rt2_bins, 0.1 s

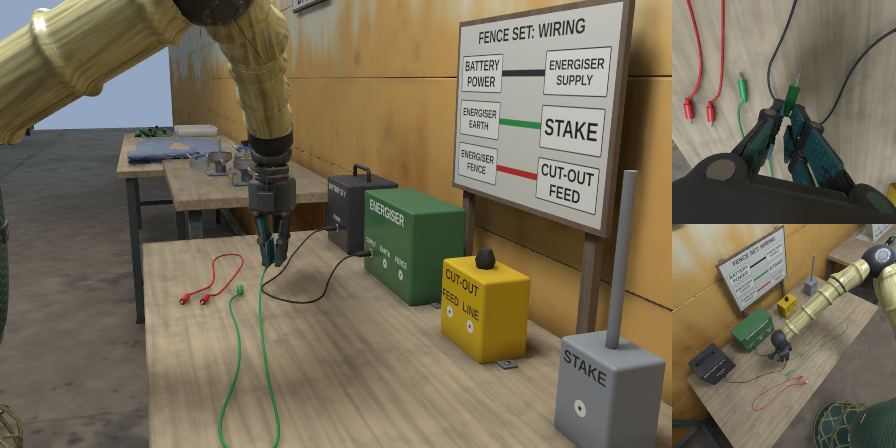R 656 -44 905, 0 0 -100, 85 -53 1, 12. Base. Camera 337 -1139 1235, 37 90 -23, 93 -38 0

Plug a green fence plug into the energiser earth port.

0 139 125 128 128 128 103 255 128 128 128
